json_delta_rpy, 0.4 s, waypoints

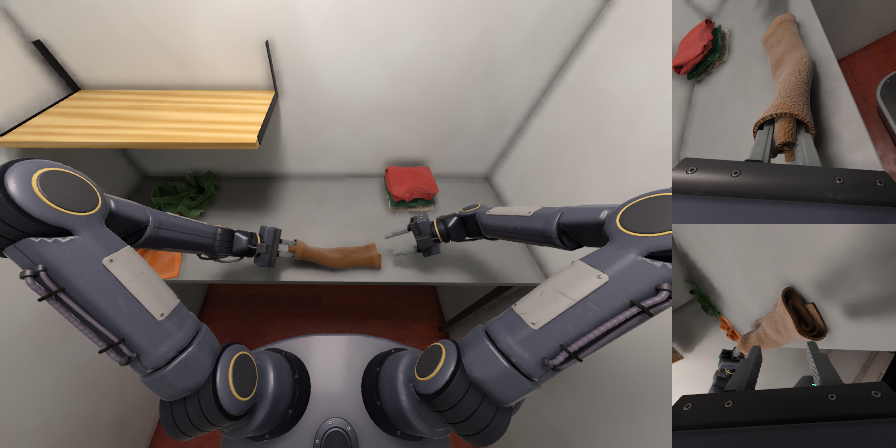R 416 -174 894, 7 81 -58, -53 -47 -71, 52. L 416 122 866, 27 -76 -59, -78 19 -60, 22. Base. Head 0 52. Camera 48 0 1468, 61 0 -79, 0 -100 0

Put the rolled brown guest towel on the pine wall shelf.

{"right": {"position": {"x": -0.3, "y": 9.1, "z": 1.0}, "rotation": {"roll": -13.3, "pitch": -31.4, "yaw": 32.2}, "grip": 0.55}, "left": {"position": {"x": -0.1, "y": 0.2, "z": 0.1}}, "base": {"forward": 0.0, "left": -0.1, "turn_left": 0.0}, "head": {"pan": 0.2, "tilt": -0.1}}
